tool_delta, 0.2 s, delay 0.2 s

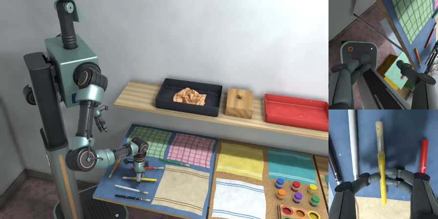R -101 1174 1062, 0 100 0, 10 -1 100, 7, tips 0 -14 129, 12 10 130, -12 10 130. L -352 1141 1435, 39 83 -40, 42 -55 -72, 59, tips 0 39 146, 12 -38 146, -12 -38 146. Base. Camera 1975, 1 56 83, 100 -2 0

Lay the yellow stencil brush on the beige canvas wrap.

R487502490500500500493t500503499i500497498m500498499 L500500500500500500501t500500500i500500500m500500500 B500500500
